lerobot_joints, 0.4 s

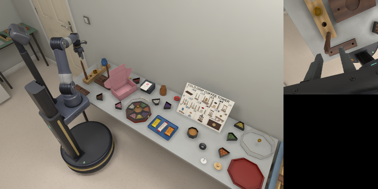R joints -33 24 83 0 73 41, 427 238 342, 1 -1 -100, -14 -99 1, 38. Torso joints 513. Base. Camera -489 -1210 1476, 54 42 -73, 58 -81 -4
{"j1.pos": -33.1, "j2.pos": 24.3, "j3.pos": 82.5, "j4.pos": -0.5, "j5.pos": 73.0, "j6.pos": 41.4, "grip.pos": 35, "t1.pos": 512.9, "forward.pos": 0.0, "left.pos": 0.0, "turn_left.pos": 0.0}

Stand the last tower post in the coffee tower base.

{"j1.pos": -35.4, "j2.pos": 25.0, "j3.pos": 81.6, "j4.pos": -0.6, "j5.pos": 73.4, "j6.pos": 35.3, "grip.pos": 35, "t1.pos": 512.9, "forward.pos": 0.0, "left.pos": 0.0, "turn_left.pos": 0.0}
